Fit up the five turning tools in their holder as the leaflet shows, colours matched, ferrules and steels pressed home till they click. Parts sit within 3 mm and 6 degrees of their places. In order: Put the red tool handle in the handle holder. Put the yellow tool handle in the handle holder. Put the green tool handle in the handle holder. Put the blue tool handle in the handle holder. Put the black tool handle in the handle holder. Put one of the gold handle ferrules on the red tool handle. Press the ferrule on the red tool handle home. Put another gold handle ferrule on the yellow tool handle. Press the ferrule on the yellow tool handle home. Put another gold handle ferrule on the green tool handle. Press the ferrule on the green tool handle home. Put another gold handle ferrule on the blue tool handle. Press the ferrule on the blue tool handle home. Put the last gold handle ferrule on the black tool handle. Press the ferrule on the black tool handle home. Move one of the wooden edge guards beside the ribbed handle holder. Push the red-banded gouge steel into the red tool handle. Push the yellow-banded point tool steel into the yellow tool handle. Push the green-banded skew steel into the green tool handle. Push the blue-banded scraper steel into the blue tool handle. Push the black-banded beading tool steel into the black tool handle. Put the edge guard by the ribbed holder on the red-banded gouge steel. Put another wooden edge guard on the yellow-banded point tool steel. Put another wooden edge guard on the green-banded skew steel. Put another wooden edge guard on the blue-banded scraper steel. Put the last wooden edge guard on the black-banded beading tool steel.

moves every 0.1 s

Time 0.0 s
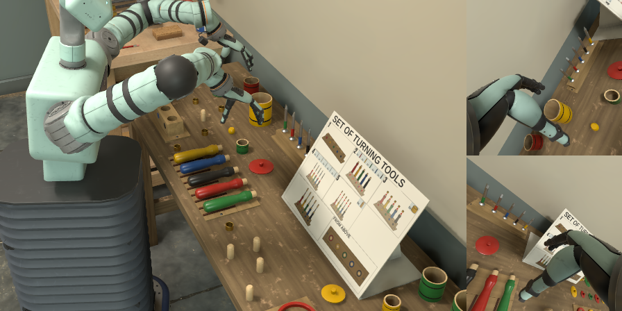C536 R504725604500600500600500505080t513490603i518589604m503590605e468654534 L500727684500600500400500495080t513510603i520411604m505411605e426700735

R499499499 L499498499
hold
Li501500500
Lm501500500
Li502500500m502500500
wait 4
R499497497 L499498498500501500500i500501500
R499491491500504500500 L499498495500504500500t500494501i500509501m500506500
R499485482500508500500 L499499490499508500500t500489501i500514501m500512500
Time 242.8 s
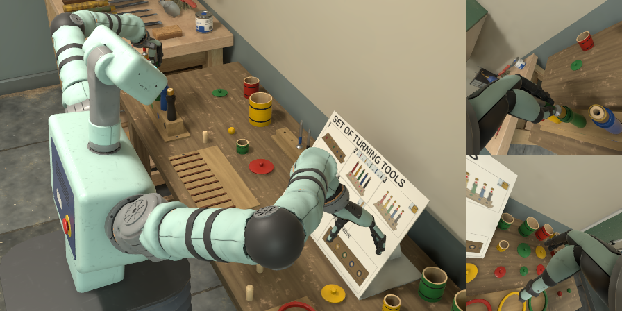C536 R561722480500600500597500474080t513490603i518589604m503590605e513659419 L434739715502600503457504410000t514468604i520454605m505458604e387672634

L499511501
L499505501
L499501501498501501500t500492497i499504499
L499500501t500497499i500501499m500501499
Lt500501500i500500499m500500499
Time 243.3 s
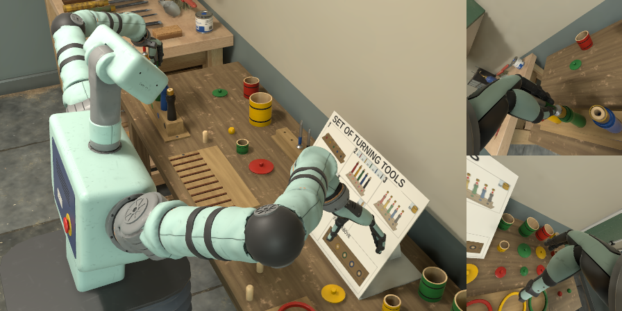C536 R561722481500600500597500474080t513490603i518589604m503590605e513659419 L434739715501600501456502410000t514468604i520454605m505457604e387672634

Lt500501500i500499500m500499500
L498500498t500502500i500498500m500498500
Lt500502500i500497500m500497500
Lt499506500i500494500m500491500
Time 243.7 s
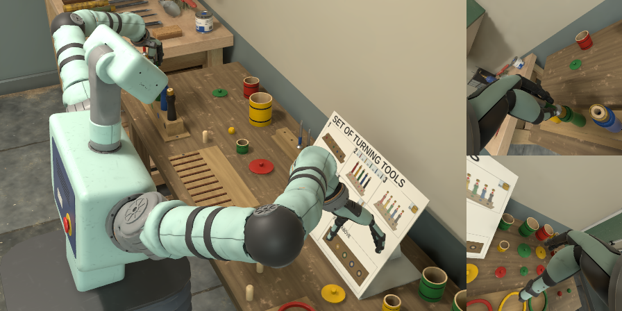C536 R561722481500600500597500474080t513490603i518589604m503590605e513659418 L434739715501600501456502410003t514470604i521452605m505456604e387671634

Lt499509500i500489500m500485501
Lt499507500i499491500m500484501
Li499495500m501492501
Lm501499500
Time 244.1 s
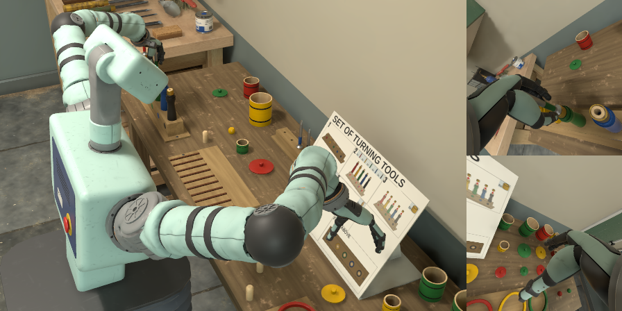C536 R561722481500600500597500474080t513490603i518589604m503590605e513659418 L434739715502600501456502410024t513478604i520442605m505440605e387671634

Lt500501500m500502500
L499498499
L499489499
L499478499
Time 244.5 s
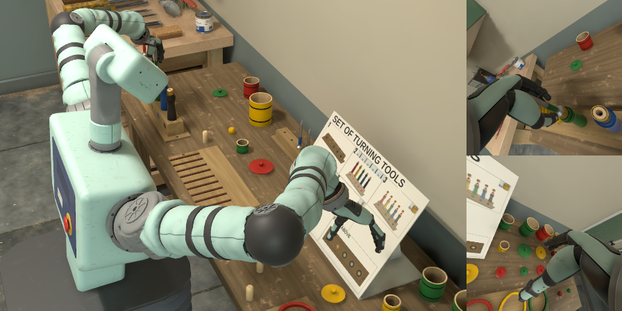C536 R561722482500600500597500474080t513490603i518589604m503590605e513659418 L433736715501600501456501410024t513479604i520442605m505442605e387671634

L499470499
L499466499
L499465498
L502466497500501500500
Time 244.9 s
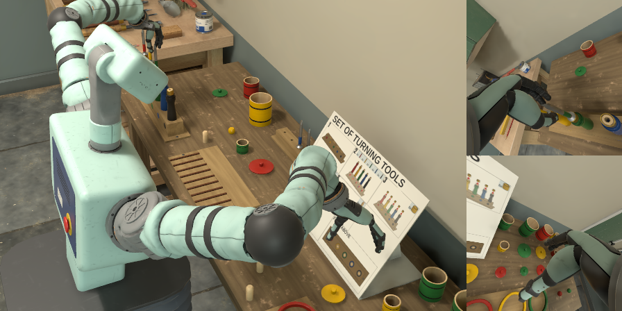C536 R561722481500600500597500474080t513490603i518589604m503590605e513659418 L433724715502600501456502410024t513479604i520442605m505442605e386667631

L512468492500506500500
L525472484500512500500
L536482477500514500500
L543493474500514500500
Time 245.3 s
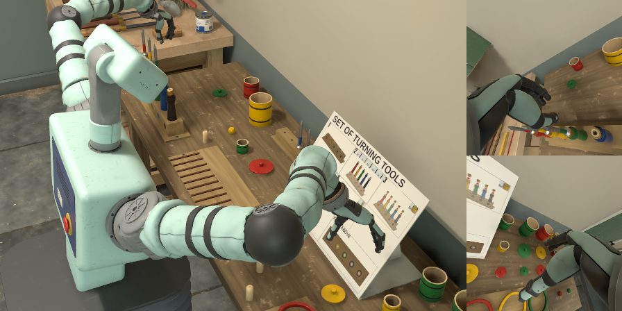C536 R561722481500600500597500474080t513490603i518589604m503590605e513659419 L446713708501600501441501419024t513479604i520442605m505442605e386665631

L546501472500514500500
L546505472499513500500
L545506473499512500500
L544507473500511499500
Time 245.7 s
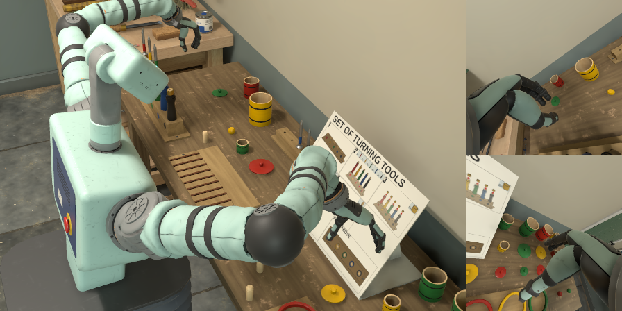C536 R561722481500600500597500474080t513490603i518589604m503590605e513659418 L467715696500600500427500432024t513479604i520442605m505442605e390673636

L545509472500511499500e517528515
L545510472500511500500
L545510473500511500500
L544511473500511499500
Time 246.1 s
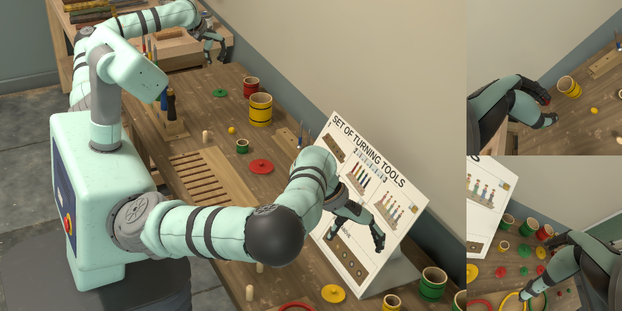C536 R561722481500600500597500474080t513490603i518589604m503590605e513659418 L487721684500600500416500445024t513479604i520442605m505442605e399685642

L543512473500511499500
L543513473500511500500
L544513473500510500500
L544513473500510500500
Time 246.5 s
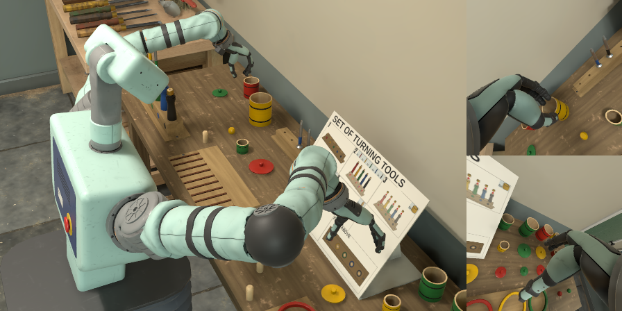C536 R561722481500600500597500474080t513490603i518589604m503590605e513659418 L507727673500600500409500460024t513479604i520442605m505442605e414696644

L543513474500511500500
L542514474500511499500
L542515473500511499500
L543516474501511500500
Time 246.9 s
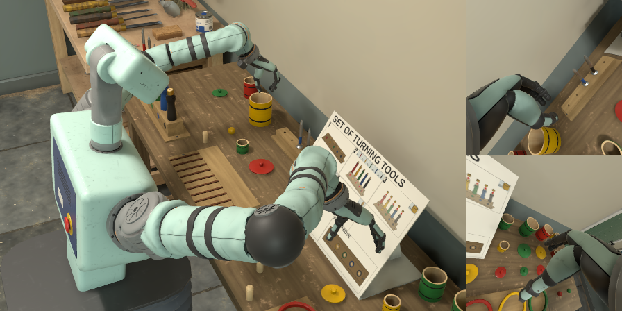C536 R561722481500600500597500474080t513490603i518589604m503590605e513659418 L526734661499600499403499476024t513479604i520442605m505442605e431704642

L543516474500511500500
L542516474500512499500
L541517475500513499500
L537517477501513499500
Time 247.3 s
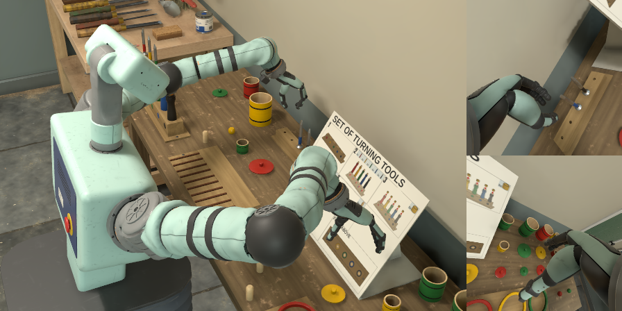C536 R561722481500600500597500474080t513490603i518589604m503590605e513659418 L545742650499600499400499495024t513479604i520442605m505442605e450709634

L526514483501511499500
L514509491500508500500
L505504496500504500500
hold
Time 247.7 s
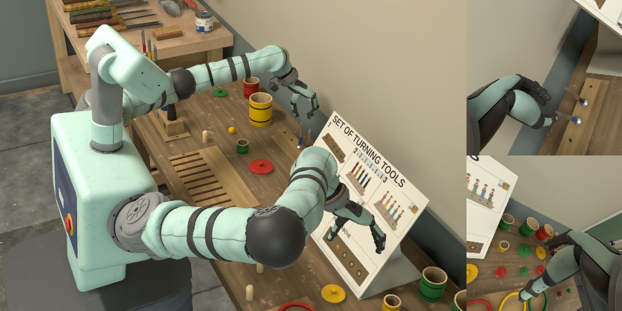C536 R561722481500600500597500474080t513490603i518589604m503590605e513659418 L552746646498600500400498505024t513479604i520442605m505442605e460710628

hold
hold
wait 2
L498499501
hold
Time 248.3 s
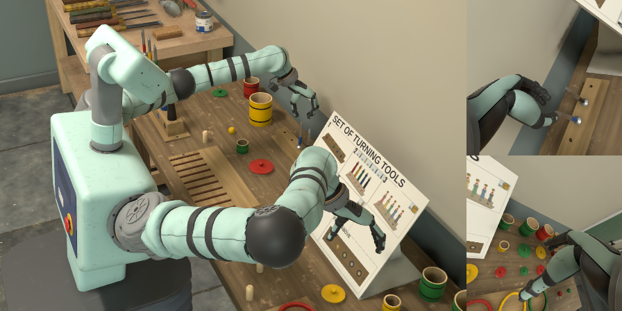C536 R561722481500600500597500474080t513490603i518589604m503590605e513659418 L552746646499600500400499505024t513479604i520442605m505442605e460710628

hold
hold
L498507501500500499500
L498518502501500498500
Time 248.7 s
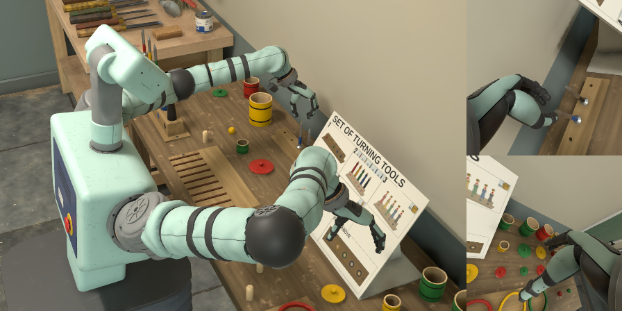C536 R561722481500600500597500474080t513490603i518589604m503590605e513659418 L551748647499600500400499505024t513479604i520442605m505442605e459711628

L498527501
L498532500
L498532499
L499528499
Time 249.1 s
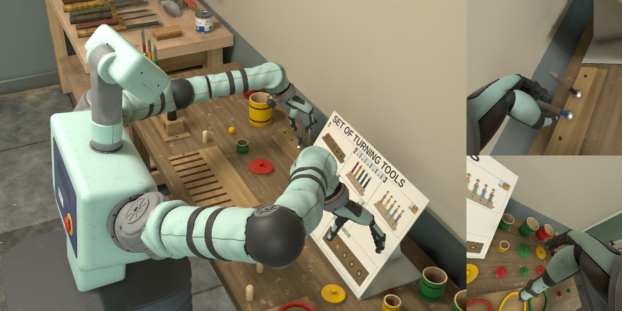C536 R561722481500600500597500474080t513490603i518589604m503590605e513659418 L551762647500600500400500505024t513479604i520442605m505442605e459718627

L499521499
L498514499
L498507500
hold
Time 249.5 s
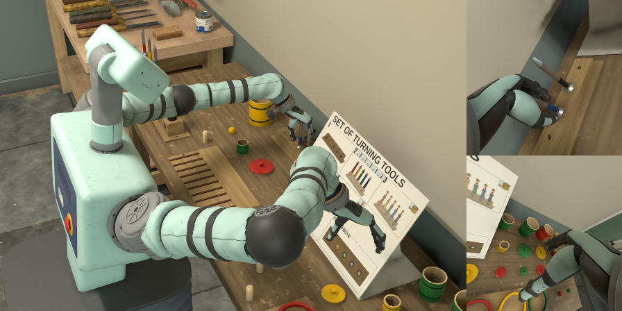C536 R561722481500600500597500474080t513490603i518589604m503590605e513659418 L551769647500600500400500505024t513479604i520442605m505442605e460721625

hold
Lt500498500i500502500m500502500
L498498499t500496500i500504500m500504500
hold
Lt500496500i500504500m500504500
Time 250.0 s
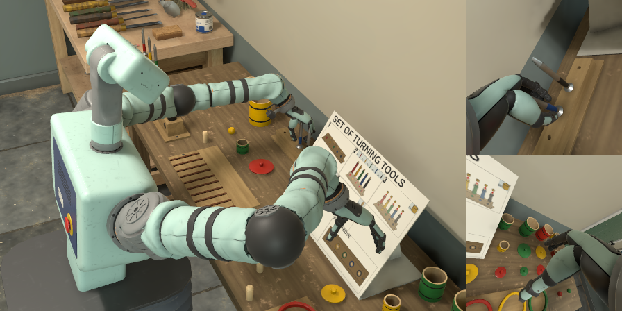C536 R561722481500600500597500474080t513490603i518589604m503590605e513659418 L551769647500600501400500505018t513476604i520445605m505445605e460721625

Lt500497500i500504500m500504500
Lt499497500i500504500
Lt499497500i500504500m500504500
Lt500497500i500504500m500504500
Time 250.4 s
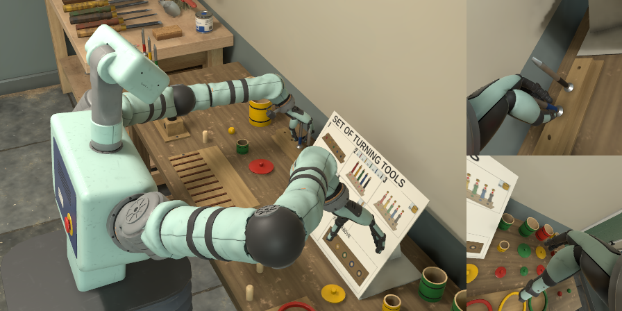C536 R561722481500600500597500474080t513490603i518589604m503590605e513659418 L551769647500600501400500505010t513473604i520449605m505449605e460721625

Lt500496500i500504500
Lt500496500i500505500m500504500
Lt500501500i500505500m500504500
Li500500499
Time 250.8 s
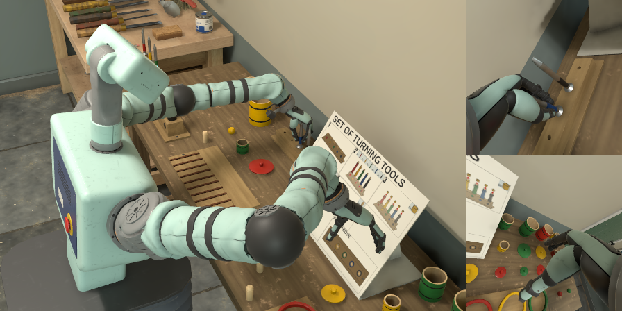C536 R561722481500600500597500474080t513490603i518589604m503590605e513659418 L551769647500600501400500505004t512471605i520453606m505454605e460721625

Li500499500m500504501
Lt501496499i500502499m501500500
Lt501491498i499505499m500501499
Lt501493499
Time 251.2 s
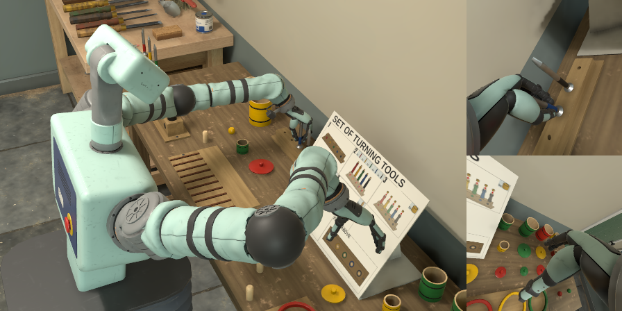C536 R561722481500600500597500474080t513490603i518589604m503590605e513659418 L551769647500600501400500505003t513471604i521454605m505456605e460721625

Lt500493498m500502498
Lt501493498i499505499
Lt501492497i499506498
hold
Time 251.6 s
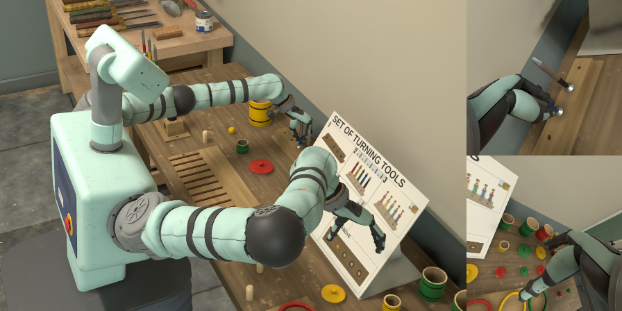C536 R561722481500600500597500474080t513490603i518589604m503590605e513659418 L551769647500600501400500505002t512469604i521454606m506456604e460721625

Lt501492498i498506498m499503499
L499496499t501491498i498506498
L498487499
L498477499t502490497i498507498
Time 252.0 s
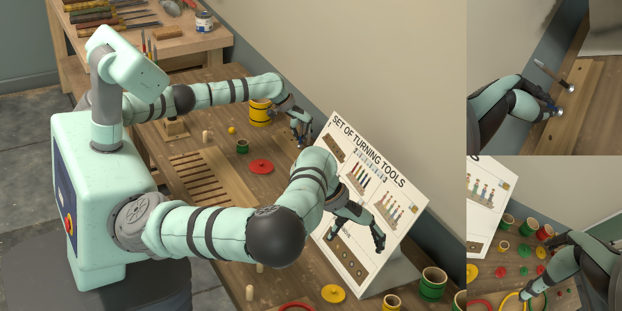C536 R561722481500600500597500474080t513490603i518589604m503590605e513659418 L551767647500600501400500505001t512469604i520454606m505456604e459720625

L497470499i498507497
L495466497t502490496i498508497
L487462492499499500500t502489496i498509497e485485514
L478460486499498500500i498509497
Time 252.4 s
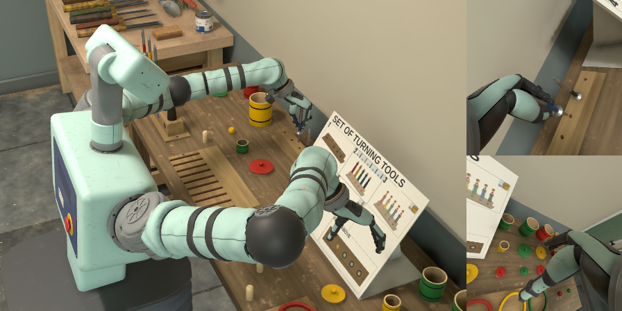C536 R561722481500600500597500474080t513490603i518589604m503590605e513659418 L549753646500600500400500504000t512469604i520454606m505457604e455715630

L470462482
L465466479499498500500t503489496
L463469478t502489496i498507497m500503498
L463471477499498501500
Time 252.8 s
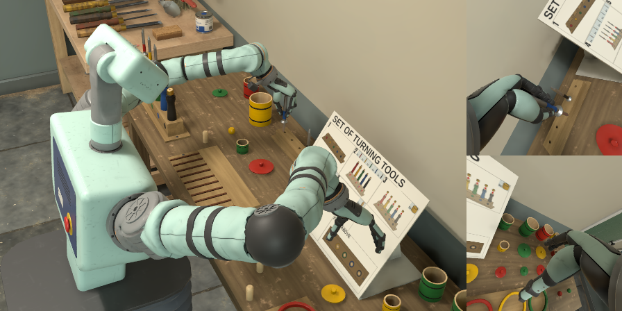C536 R561722481500600500597500474080t513490603i518589604m503590605e513659418 L535739637501600501400501501000t512468604i521455606m505457604e439709639

L463472476499498501500
L461474476499498501500
L462477476499498501500
L463480477499498501500
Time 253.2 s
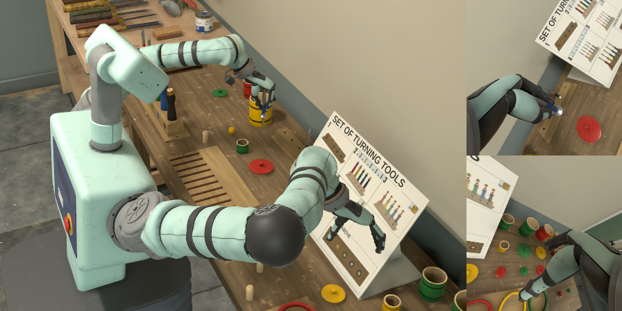C536 R561722481500600500597500474080t513490603i518589604m503590605e513659418 L518728627501600501400501498000t511468604i521455606m505457604e425700644

L470486482499498501500
L479493487498498501500
L490497493
L497498498
